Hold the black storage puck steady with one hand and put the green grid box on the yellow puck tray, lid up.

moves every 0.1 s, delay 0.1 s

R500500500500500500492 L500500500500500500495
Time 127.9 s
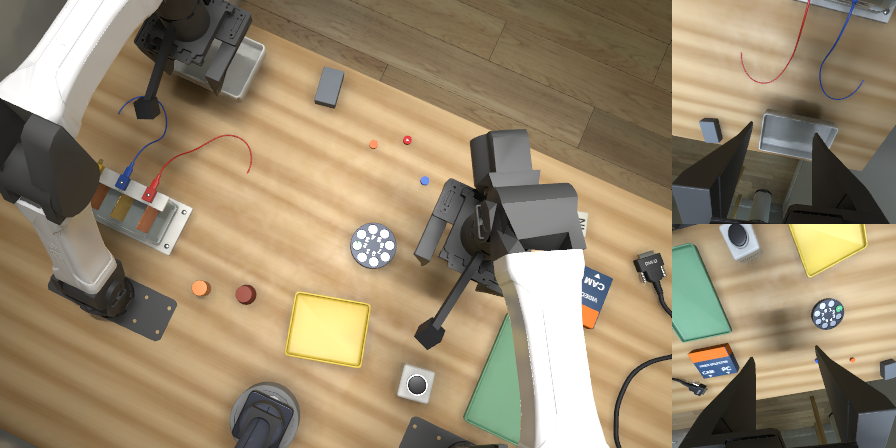C582 R540694259500600497409501541075 L449703328500600498409501542075

R498504502500500502500 L505500494500498500500
R494509504499500506481 L513500486501496500491
R489515507499500510500 L523501475502493501500
R487518509499501511486 L532501467502492500491
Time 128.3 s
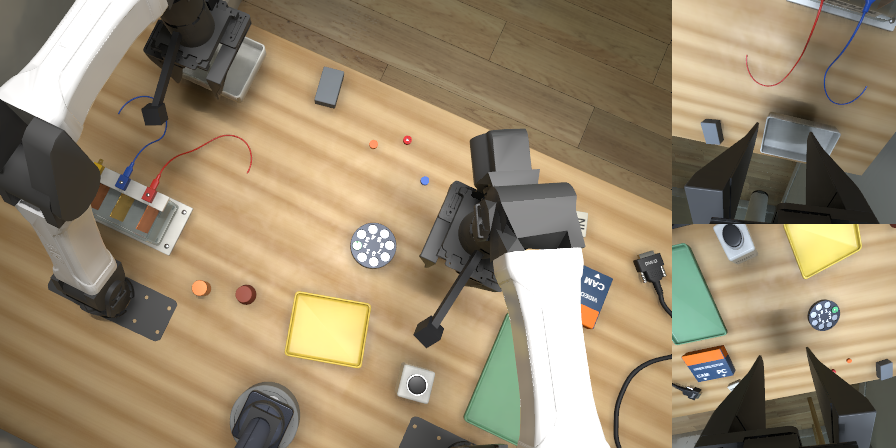C582 R538696261493600498409495541054 L454704324499600498407500537061

R485520510499501511500 L537502464502492500500
R484521510499501512487 L537503463502492500491
R485522509500501512500 L536504463502491500500
R486522509500501512487 L535505462501491500491
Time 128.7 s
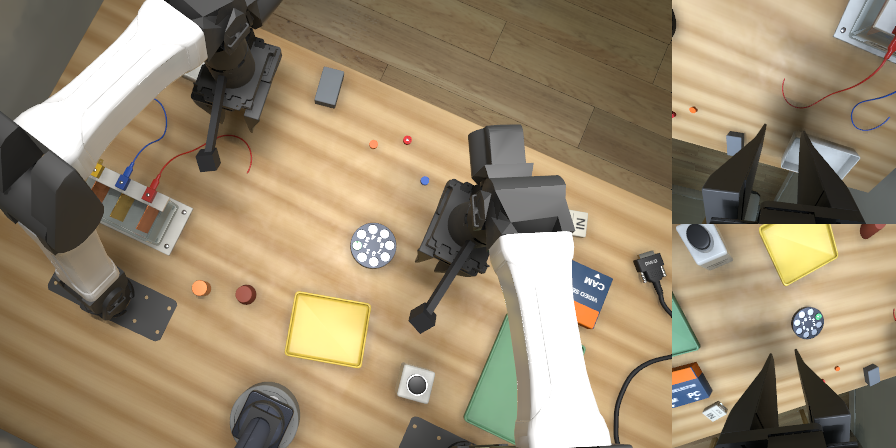C582 R532703265478598498412481543027 L469706310499600499404499527043

R487523508500501512500 L535508463501491501500
R487524508500500512486 L535511463500492502491
R488525506500500512500 L537512463500492502500
R489525506500501512500 L539512465501492501500
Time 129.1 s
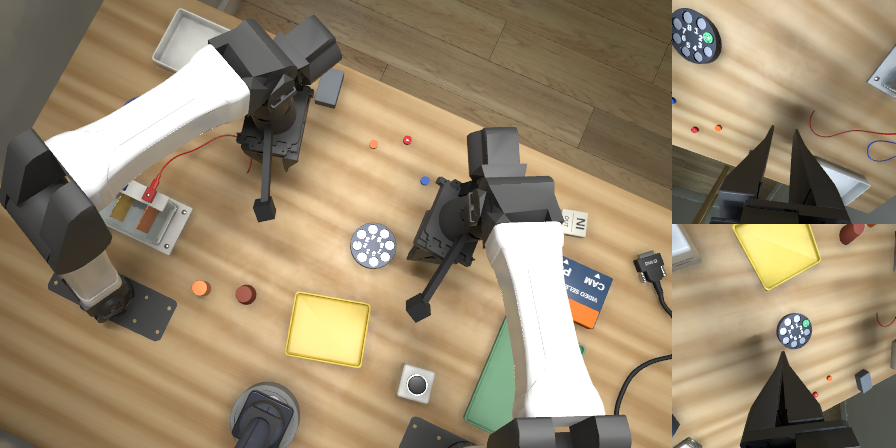C582 R527711268463593499416467543000 L483709296499600499401499516025

R490526505499501513500 L540514465501491501500
R491526505499500513500 L540514465501491501500
R492525504500500512500 L538515467501491501500
R493524504500501512500 L536515469502492500500
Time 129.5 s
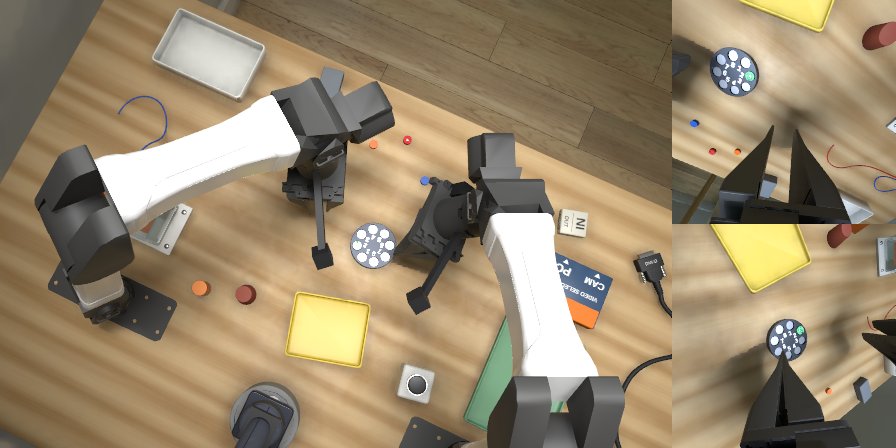C582 R523720270449586500423454544000 L497714282497600499400497504025

R495521503500501511500 L530515474502493500500
R496518501500501511500 L524513479501493500500
R497513500500500508500 L516510487501495500500
L509506494
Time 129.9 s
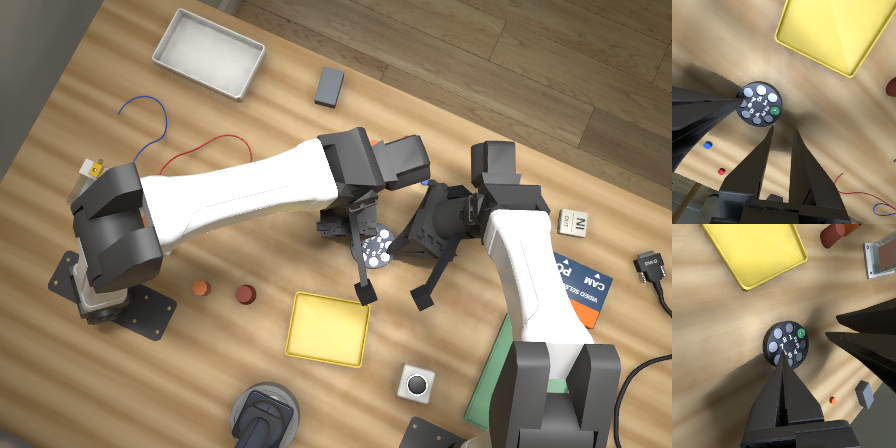C582 R521726271438579501430445544000 L506718274497600500400497495025

hold
L503502500
hold
R498504501 L505506501
R495505505500500501500 L507511501501500501500
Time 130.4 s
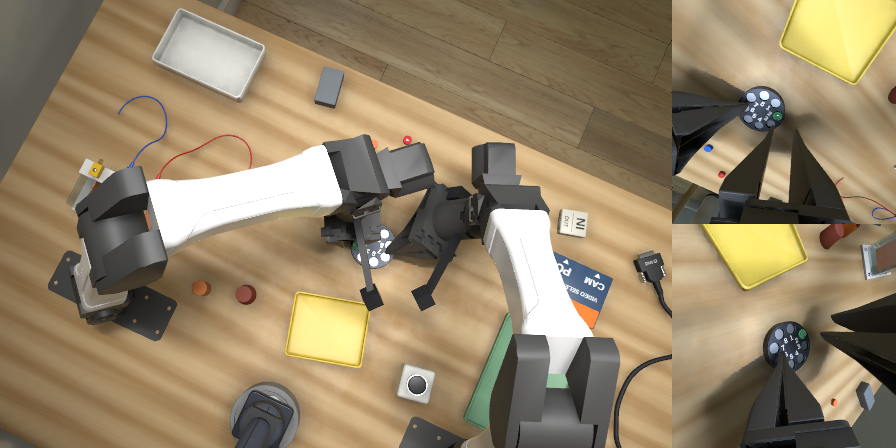C582 R521726271438578501430444544000 L507719273497600500400497495025

R494506507 L506517501501500502500
R492507508 L503521499501500503500
R495510504499499500500 L502523499501500503500
R500514498498498497500 L500523499501501504500
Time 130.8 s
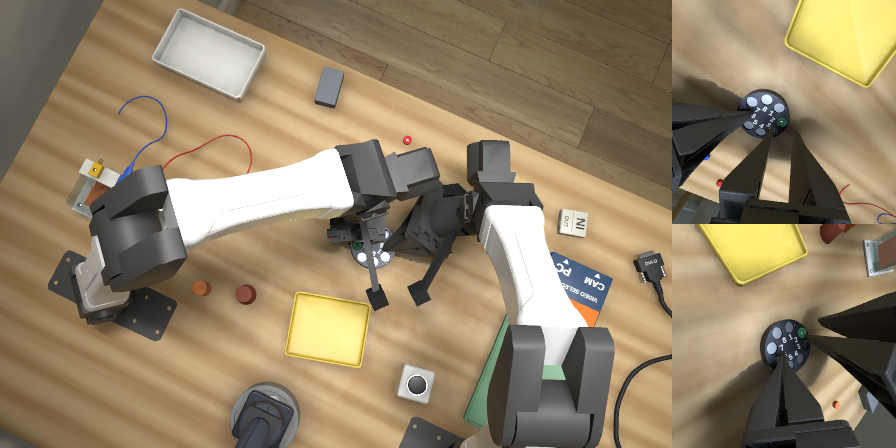C582 R519728273438578500430444544000 L508725273495600502400495495025

R504517495498498495500 L499521500
R506520494498498494500 L498517499
R507521494498498493500 L498512499
L498510499500500502485
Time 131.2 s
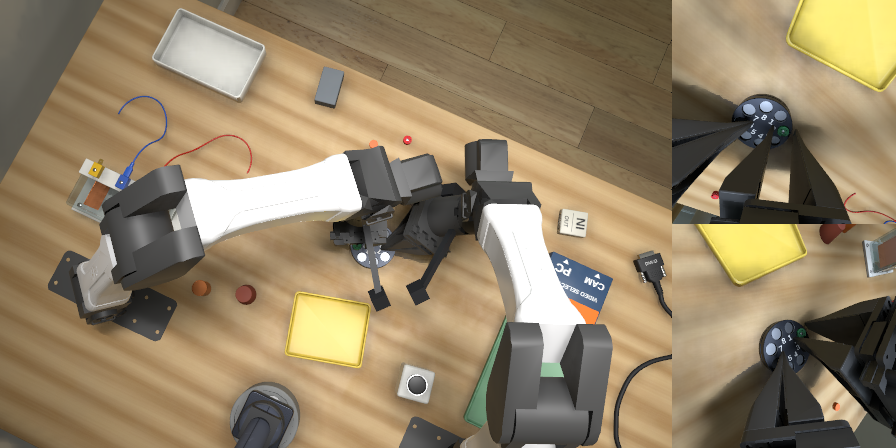C582 R519729272438579500429445544000 L509729273494600502400494495025

hold
L497509499
R507521494 L499503500500500501496
L501492500501500499496
L503485500501500499504
L503479501
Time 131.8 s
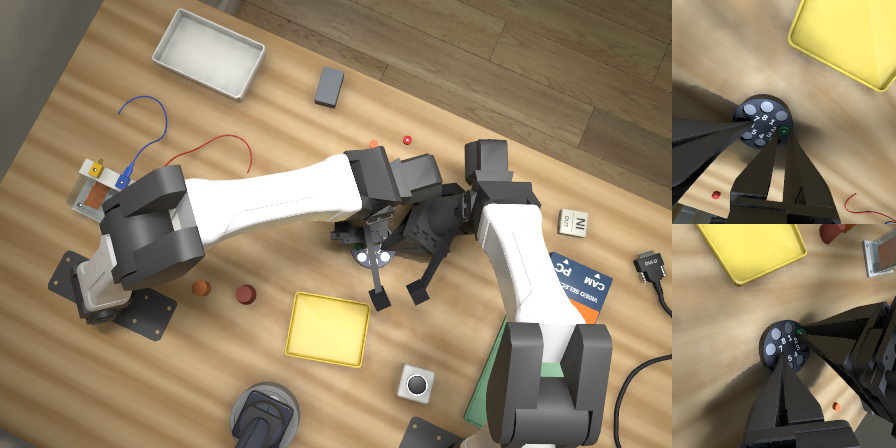C582 R519729272438579500430445544000 L509728273494600502400494495013

L503480501
L503486500
hold
hold
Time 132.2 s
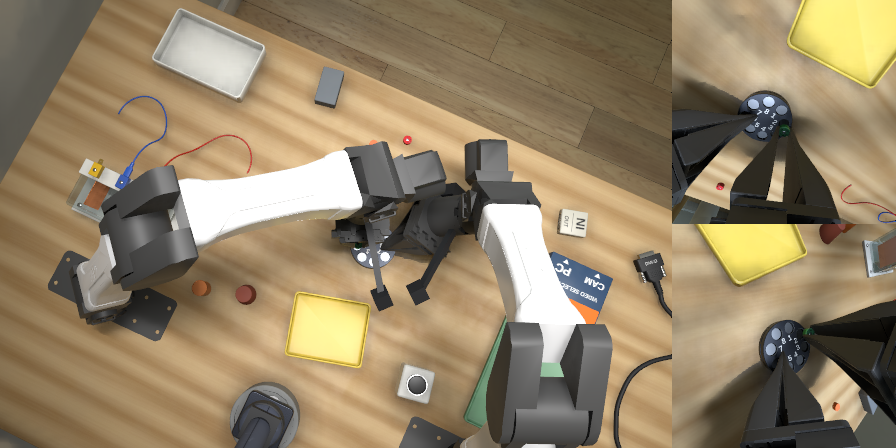C582 R519729272438579500430445544000 L509724273493600502400493495013

L502493499
L498492490
L493491480500499498500
L487491467
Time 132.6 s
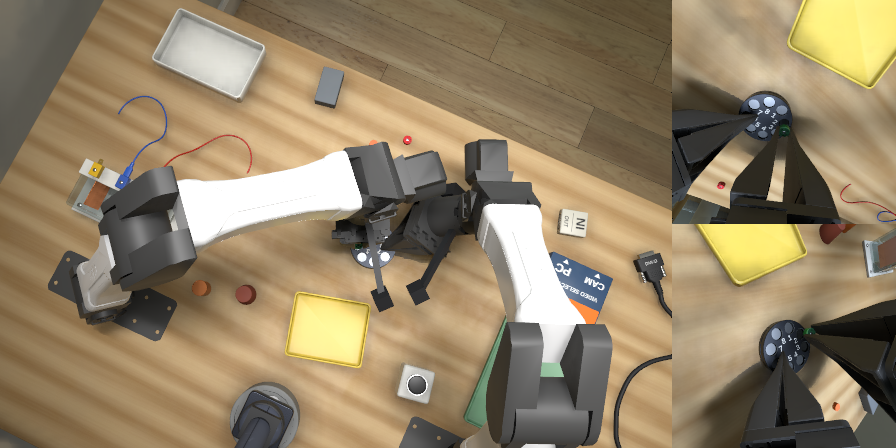C582 R519729272438579500430445544000 L509723271494600502400494495013

L484492460500498498500
L483495456
L483499457500498497500
L484505459
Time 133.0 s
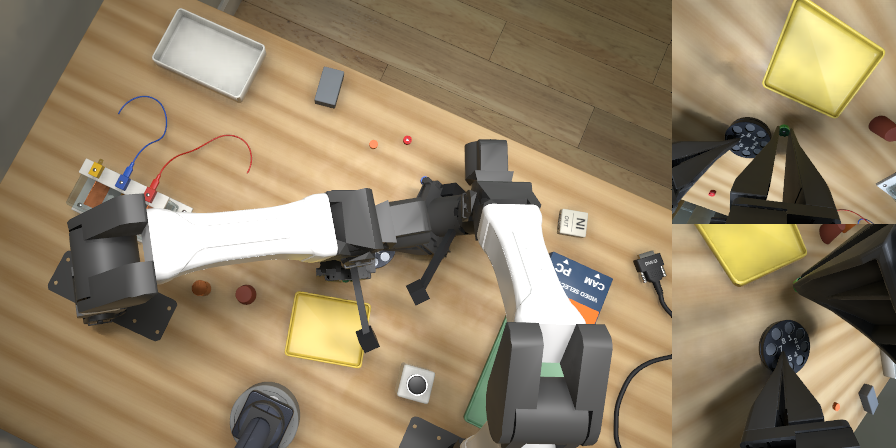C582 R519729272438579500430444544000 L503721258495600502400495493013

L485510462500498498500
L488514470
L491515480500499498500
L494516489499499499500
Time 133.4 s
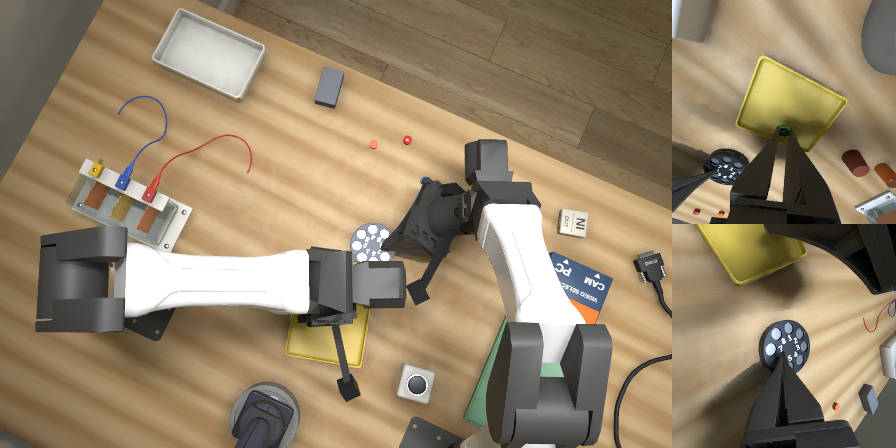C582 R519729272438579500430444544000 L498727244497600503400497491013

L495516495499499501500
L497512497
L498510499500500501500
L498509499
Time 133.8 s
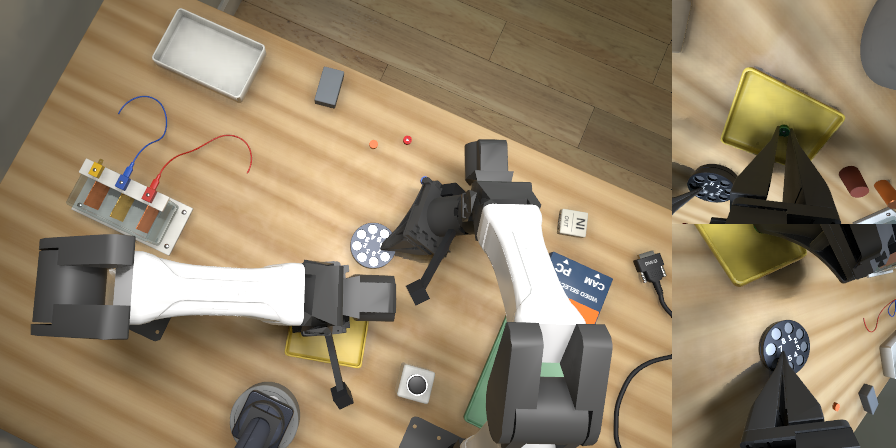C582 R519729272438579500430444544000 L497730242497600502400498491013

hold
hold
L500500500500500500500
hold
hold
hold
L501501500500500500513
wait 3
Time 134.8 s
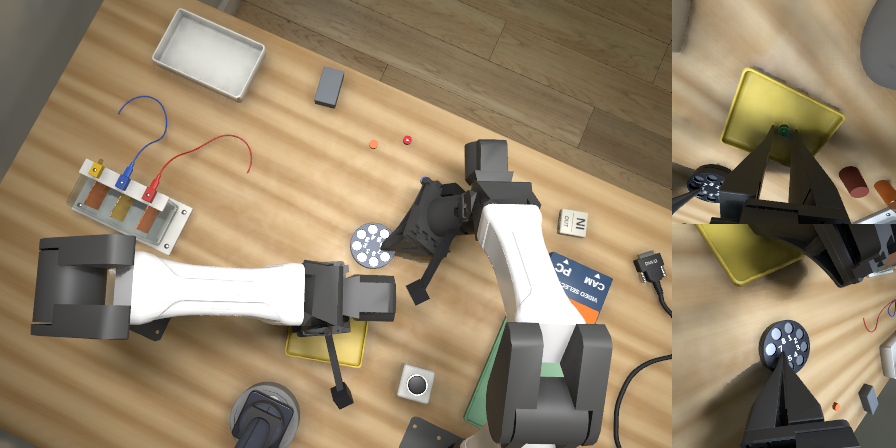C582 R519729272438579500430444544000 L497730242497600502400498491026

L501500499500500500504
R505508497499499496500 L502493499
R503490502501500499510 L504484498500500498506
R507478503502500498507 L504475499
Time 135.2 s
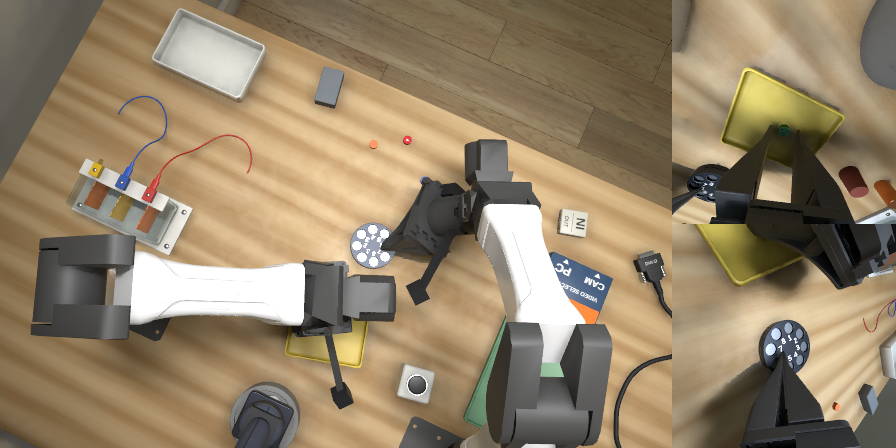C582 R519728272438578500430444545000 L496729242497600502400497491036

R512471503503499494523 L501468501500500497509
R519467504504499492500 L497463503
R523466503504499491536 L492461504500501498505
R524469501503499492500 L489463506
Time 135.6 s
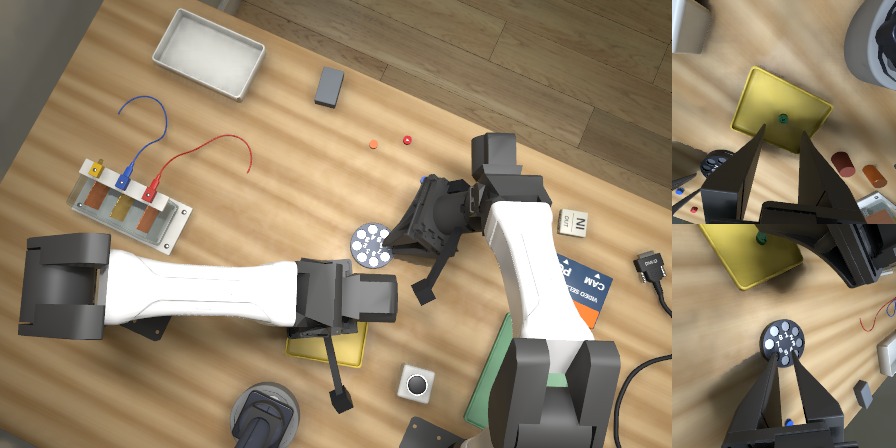C582 R524719272443582500427449544034 L496719243498600502400498491050

R521474499502499492500 L488468507
R515482499 L492477506
R509489499501500497500 L497487503
hold
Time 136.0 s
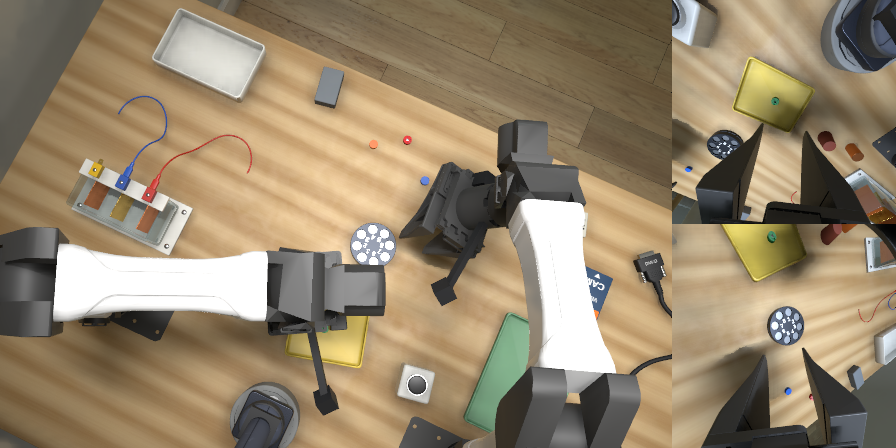C582 R530712272449586500422454543045 L491710244498600502400498491050

hold
R502495502
L501495501
hold
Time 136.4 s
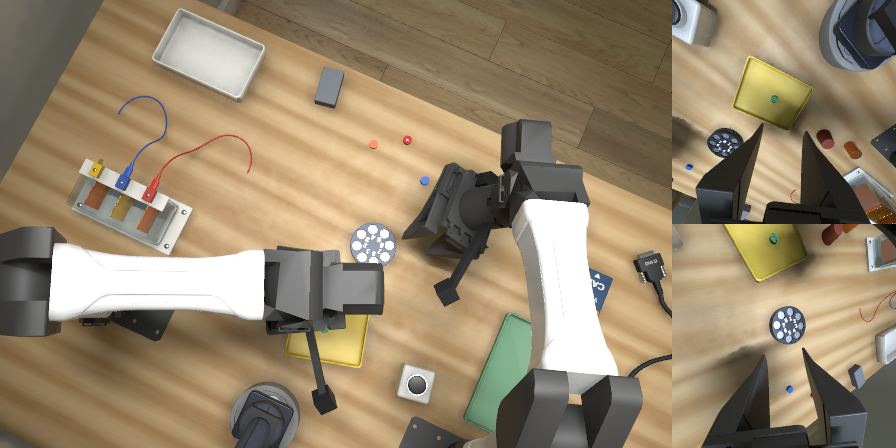C582 R530712272449586499422455544045 L491710244498600502400498491050

hold
hold
hold
hold
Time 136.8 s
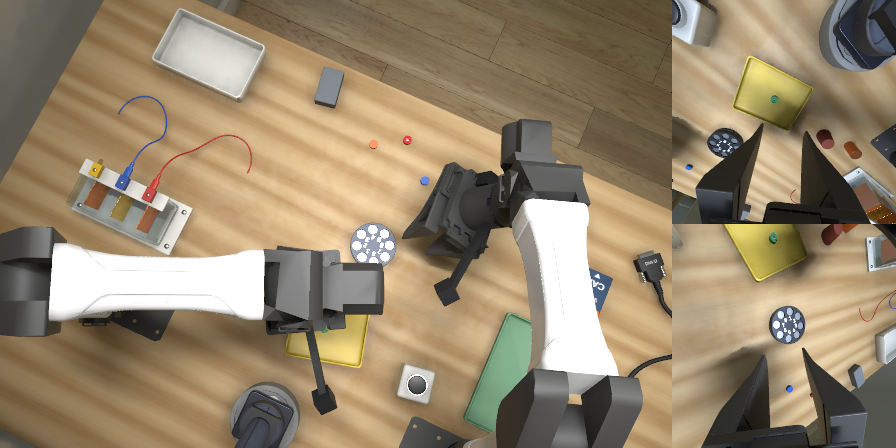C582 R530712272449586499422455544045 L491710244498600502400498491050

done
